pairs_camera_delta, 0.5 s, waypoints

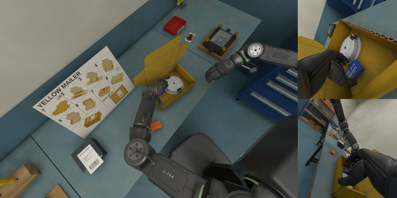R 328 -99 716, -37 52 77, -83 19 -53, 50, tips 12 8 104, 18 70 105, 3 71 105, -10 70 103, -23 73 92. L 68 -62 851, -17 12 98, -78 59 -21, 51, tips 12 -8 105, 18 -71 105, 4 -71 105, -10 -72 102, -23 -73 92. Base. Camera 800, -3 -38 -93

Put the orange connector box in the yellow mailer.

R: position x=+0 y=+0 z=+0 rotation rx=+0.4 ry=+0.1 rz=-0.1 grip=-1 thumb thumb_x=+0 thumb_y=+0 thumb_z=+0 ring ring_x=+0 ring_y=+0 ring_z=+0 | L: position x=+6 y=-11 z=-81 rotation rx=-7.1 ry=+4.5 rz=-3.8 grip=+1 thumb thumb_x=+0 thumb_y=-1 thumb_z=+0 index index_x=-1 index_y=+0 index_z=+0 middle middle_x=+0 middle_y=+1 middle_z=+1 ring ring_x=+0 ring_y=+0 ring_z=+0 little little_x=+0 little_y=+0 little_z=+0 | base forward=+0 left=-1 turn_left=+0.0
